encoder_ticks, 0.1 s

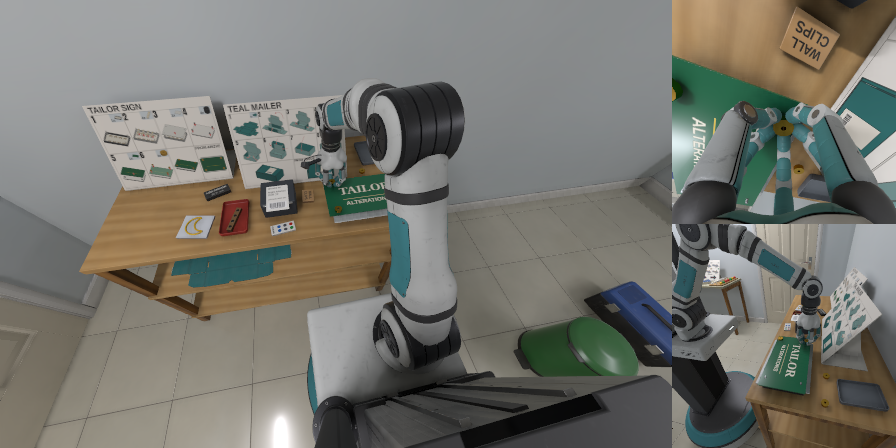R joints -7 27 95 0 59 41, 616 66 867, -1 0 -100, 83 -56 0, 20, tips 0 -19 146, 17 -6 147, 10 15 147, -11 15 147, -18 -6 146. Torso joints 533. Base. Head -11 55. Camera 13 173 1468, 56 -11 -82, -20 -98 0
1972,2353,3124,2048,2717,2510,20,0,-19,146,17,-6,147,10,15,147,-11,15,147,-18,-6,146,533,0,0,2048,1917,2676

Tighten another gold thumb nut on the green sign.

1973,2353,3124,2049,2718,2811,5,0,-11,142,4,0,140,1,4,140,-3,4,140,-5,-2,140,533,0,0,2048,1918,2676
